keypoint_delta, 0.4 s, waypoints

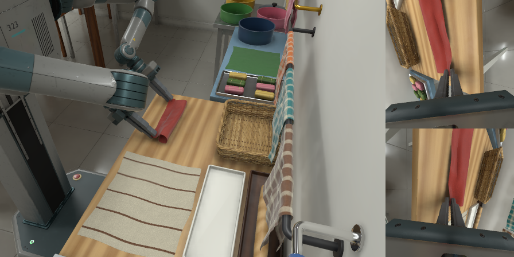R -132 774 831, 74 64 -18, 62 -77 -16, 7. L -82 774 1063, 69 71 -18, -68 71 17, 7. Base. Camera 1616, 2 67 75, 100 -3 0

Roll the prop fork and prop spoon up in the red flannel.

R501495499494506501503497499 L505494506491509502501500499 B500500500
